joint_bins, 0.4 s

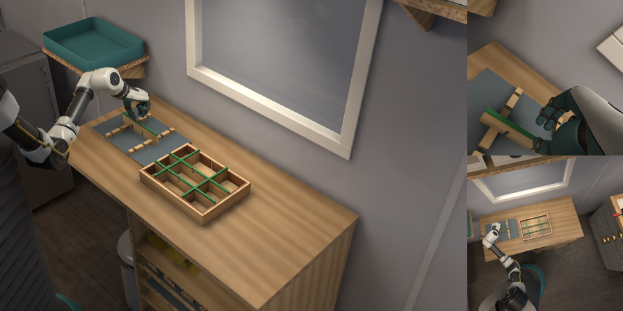R joints 23 4 86 -16 -75 30, 562 -314 941, 4 -3 -100, 86 -52 4, 15, tips 15 32 125, 24 62 125, 7 62 125, -10 40 66, -21 39 60. Torso joints 440. Base. Camera -854 -978 1974, 77 17 -62, 24 -97 3

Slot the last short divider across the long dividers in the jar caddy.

128 127 126 127 130 129 41 128 128 128 128 128 128 128 128 128 128 128 128 128 128 128 128 128 128 128
